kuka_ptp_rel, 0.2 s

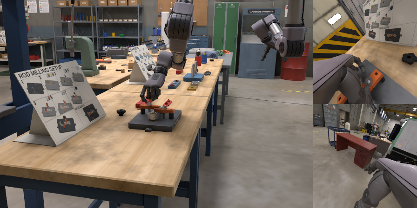R joints -6 2 123 141 96 -95, 419 -300 241, 34 -7 -94, -2 -100 7, 96, tips 15 -12 123, 26 105 124, 5 106 125, -16 106 122, -40 102 103. L joints -46 12 109 -8 -99 157, 0 409 84, -4 3 -100, 86 -51 -5, 21, tips 15 -22 109, 23 -71 110, 5 -43 74, -11 -40 66, -27 -38 59. Torso joints 737. Base. Camera -1404 391 440, 97 -1 -25, -1 -100 0

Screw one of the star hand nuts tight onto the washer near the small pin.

R: PTP_REL {A1 0.01, A2 -0.05, A3 -0.01, A4 -0.03, A5 -0.02, A6 -0.01}
L: PTP_REL {A1 1.10, A2 -3.56, A3 0.71, A4 -9.03, A5 -0.06, A6 -2.08}
L: GRIP(21.2)
